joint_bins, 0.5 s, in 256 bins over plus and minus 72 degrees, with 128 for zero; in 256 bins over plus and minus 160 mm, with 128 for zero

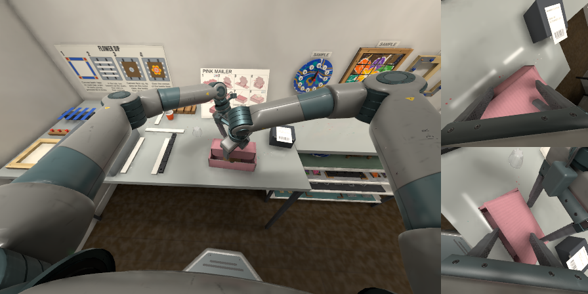R joints 95 18 -106 115 -114 77 -126, 577 -4 904, 37 3 -93, 71 -66 26, 85. L joints 82 18 -91 73 -74 71 -155, 669 -14 882, -15 -40 -90, -40 -81 43, 116. Torso joints 693. Base. Camera 135 9 1416, 66 7 -75, 11 -99 0

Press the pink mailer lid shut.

124 137 130 127 136 114 108 168 129 127 129 125 130 131 125 231 128 128 128 128
